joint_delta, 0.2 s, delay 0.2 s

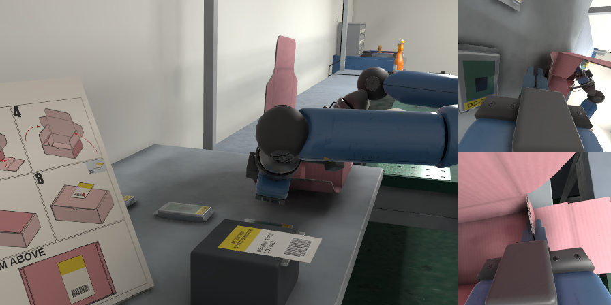R joints -5 -5 98 8 -54 -5, 542 -153 28, 62 16 -76, 16 -98 -8, 7. L joints 24 2 89 50 -91 -10, 486 214 47, 32 -70 -65, 10 -65 75, 7. Torso joints 739. Base. Camera 158 1086 358, 41 -87 -25, -90 -43 2

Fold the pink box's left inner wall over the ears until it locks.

R472498491433517532498 L439483599500496602560 B500500500
